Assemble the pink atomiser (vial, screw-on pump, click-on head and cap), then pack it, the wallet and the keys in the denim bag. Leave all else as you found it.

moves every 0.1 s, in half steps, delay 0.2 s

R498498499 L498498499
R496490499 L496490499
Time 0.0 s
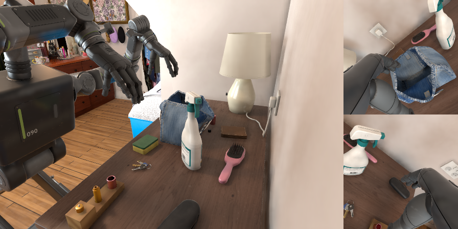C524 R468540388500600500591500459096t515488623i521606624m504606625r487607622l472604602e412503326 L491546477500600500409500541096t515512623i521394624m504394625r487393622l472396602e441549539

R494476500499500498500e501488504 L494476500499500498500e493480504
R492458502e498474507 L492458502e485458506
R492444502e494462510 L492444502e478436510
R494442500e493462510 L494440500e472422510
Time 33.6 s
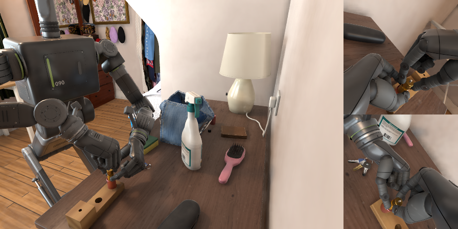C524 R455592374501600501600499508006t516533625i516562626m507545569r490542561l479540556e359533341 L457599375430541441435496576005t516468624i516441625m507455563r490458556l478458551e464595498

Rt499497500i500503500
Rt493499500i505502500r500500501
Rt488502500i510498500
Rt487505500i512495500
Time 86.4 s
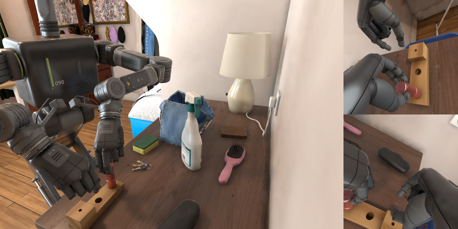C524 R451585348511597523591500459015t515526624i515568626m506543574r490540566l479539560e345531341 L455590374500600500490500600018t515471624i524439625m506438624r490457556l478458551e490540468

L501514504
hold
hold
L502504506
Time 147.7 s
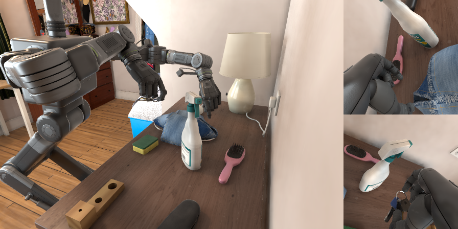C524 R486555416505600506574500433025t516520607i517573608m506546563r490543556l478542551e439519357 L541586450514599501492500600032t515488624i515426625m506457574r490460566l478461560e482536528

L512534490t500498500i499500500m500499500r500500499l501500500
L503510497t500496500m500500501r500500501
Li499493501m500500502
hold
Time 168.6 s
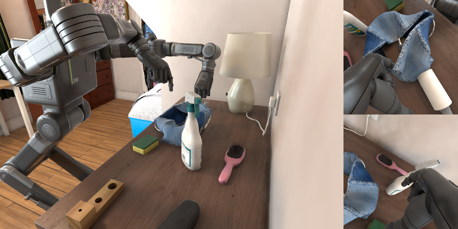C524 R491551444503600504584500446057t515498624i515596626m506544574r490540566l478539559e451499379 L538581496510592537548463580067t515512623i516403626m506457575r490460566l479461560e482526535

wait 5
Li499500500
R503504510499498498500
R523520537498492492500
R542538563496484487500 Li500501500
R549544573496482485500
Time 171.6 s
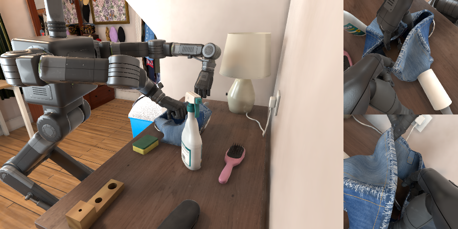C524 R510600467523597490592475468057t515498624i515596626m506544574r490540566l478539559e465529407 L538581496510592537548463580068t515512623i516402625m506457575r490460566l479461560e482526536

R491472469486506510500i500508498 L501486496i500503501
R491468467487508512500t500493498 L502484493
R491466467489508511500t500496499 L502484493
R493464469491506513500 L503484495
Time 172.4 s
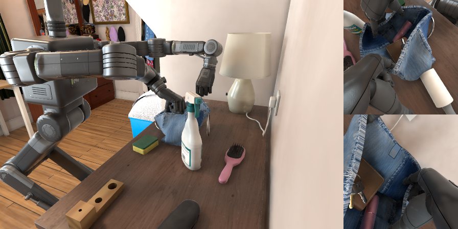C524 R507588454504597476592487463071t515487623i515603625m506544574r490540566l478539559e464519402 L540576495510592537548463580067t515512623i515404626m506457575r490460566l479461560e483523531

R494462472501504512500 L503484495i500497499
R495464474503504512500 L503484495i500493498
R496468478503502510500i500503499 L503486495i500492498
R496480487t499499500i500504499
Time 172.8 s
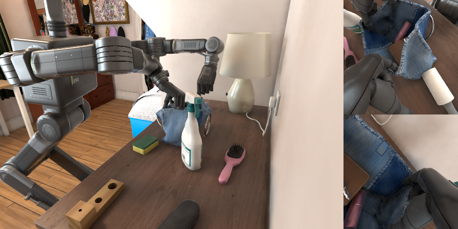C524 R506581449495597476592494460070t516488623i515603625m506544574r490540566l478539559e462514396 L541574494510592538548462579068t515512623i515402626m506457575r490460566l479461560e483522528

hold
Ri500503499
Ri500503499
Rt499499499
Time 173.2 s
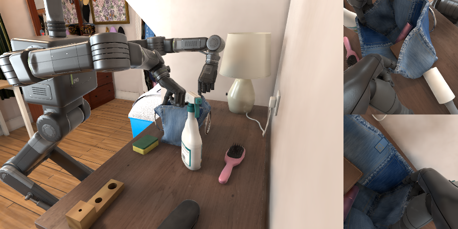C524 R505578446492597477592498460072t516488623i515605624m506544574r490540566l478539559e461513394 L541573494510592538548462579072t515512623i515394624m506457575r490460566l479461560e483522526

hold
hold
Rt499500499i499501500
Rt499501500
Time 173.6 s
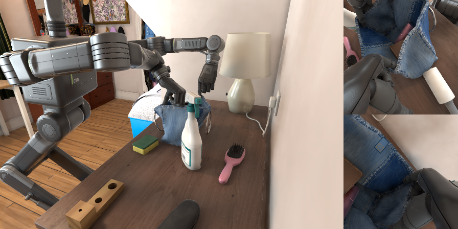C524 R505578447492597477592498460072t515489623i516607623m506544574r490540566l478539559e461513394 L541573494510592538548462579072t515512623i515394624m506457575r490460566l479461560e483522526

Rt499502500
Rt500504502
Rt500503501i499500500
hold
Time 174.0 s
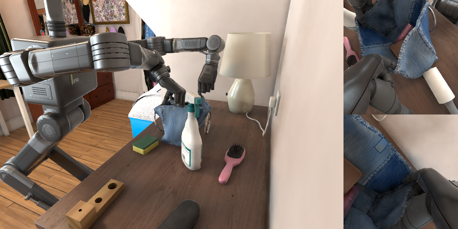C524 R505578447492597477592498460070t515490623i515606623m506544574r490540566l478539559e461513394 L541573494510592538548462579072t515512623i515394624m506457575r490460566l479461560e483522526

Rt500500499
hold
Ri501500500
Rt500499500
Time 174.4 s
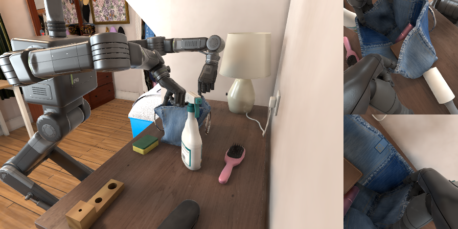C524 R505578447492597477592498460067t515493623i515606624m506544574r490540566l478539559e461513394 L541573494510592538548462579072t515512623i515394624m506457575r490460566l479461560e483522526

Rt500500501
R501496504504500499500 L494496493496500501500
R506494513509500495500 L492498486493500504500
R510492520513500494500t500500499i499501499 L488500480489500505500
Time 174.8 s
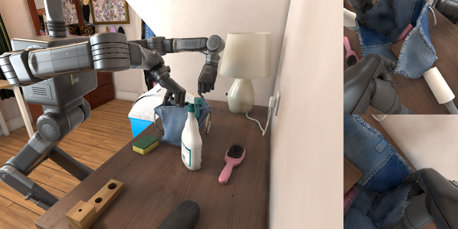C524 R505578447492597477592498460067t516492623i516605624m506544574r490540566l478539559e461513394 L541573494510592537548462579072t515512623i515394624m506457575r490460566l479461560e483522526

R510492522515500494500t500499499 L488500478490500507500
R508490521515500494500t500498499 L488496480490500507500
R507486519515500494500t499496500i500500501 L488490478488500508500
R504474515515502494500 L489478484486498508500
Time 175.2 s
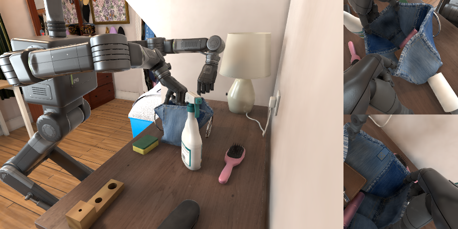C524 R508577452496599487591498459068t516492623i515606623m506544574r490540566l478539559e461514394 L539573489506595529549472582072t515512623i515394624m506457575r490460566l479461560e483523524

R501460512515502494500t500497500 L491464490486498508500
R498450507515502496500 L491456498488496508500
R492448502513502496500 L488454503488496508500
R479446491512504497500 L484454517487490506500
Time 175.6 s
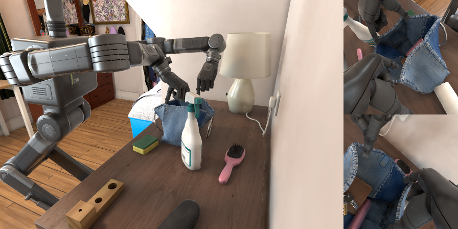C524 R509571455500600497591499458071t515488623i515605624m506544574r490540566l478539559e460512392 L538568486500598521550482585072t515512623i515394624m506457575r490460566l479461560e483521523

R458446483508508498500 L476452532488482503500e494490599
R439444473503510497500 L468450548488474501500
R424446467502512499500 L463450560488470501500
R419448462500514500500 L460450565488468501500
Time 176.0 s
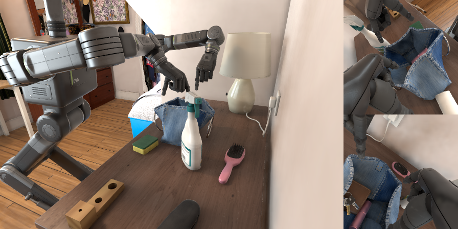C524 R503560453502600504589500454072t515488623i515605624m506544574r490540566l478539559e457507385 L535558490496599512542491590072t515512623i515394624m506457575r490460566l479461560e481519541

R418450460500514500500e459432466 L460452565490468501500
R435460468500510500500e459426478 L468462548492476500500
Re475454492 L482480524
R492496494
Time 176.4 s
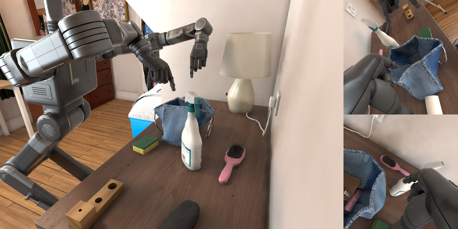C524 R487549445504600505584499446072t515488623i515605624m506544574r490540566l478539559e449495378 L527549503494600503520498598072t515512623i515394624m506457575r490460566l479461560e473519564

hold
R499498496501500502500
hold
hold
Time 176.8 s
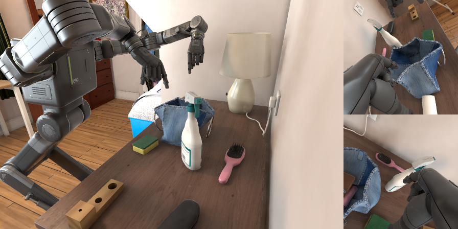C524 R486548444503600505584500446072t515488623i515605624m506544574r490540566l478539559e448493378 L526548505494600501518500598072t515512623i515394624m506457575r490460566l479461560e473519565

hold
hold
hold
hold
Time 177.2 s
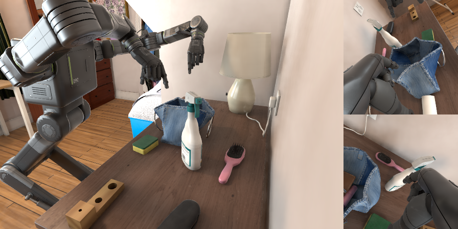C524 R485548444503600505584500446072t515488623i515605624m506544574r490540566l478539559e448493378 L526547505494600501518500598072t515512623i515394624m506457575r490460566l479461560e473519565

hold
hold
hold
hold
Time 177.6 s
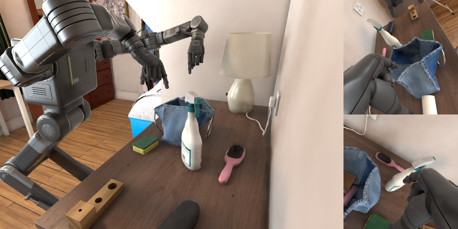C524 R485548444503600505584500446072t515488623i515605624m506544574r490540566l478539559e448493378 L526547505494600501518500598072t515512623i515394624m506457575r490460566l479461560e473519565

hold
hold
hold
hold
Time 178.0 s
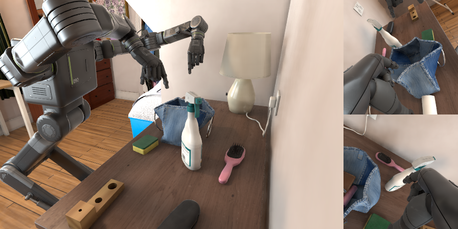C524 R485548444503600505584500446072t515488623i515605624m506544574r490540566l478539559e448493378 L526547505494600501518500598072t515512623i515394624m506457575r490460566l479461560e473519565

hold
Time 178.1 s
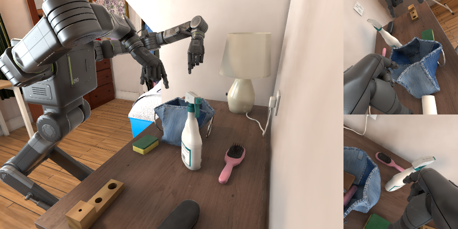C524 R485548444503600505584500446072t515488623i515605624m506544574r490540566l478539559e448493378 L526547505494600501518500598072t515512623i515394624m506457575r490460566l479461560e473519565

hold
hold
hold
hold
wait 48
done
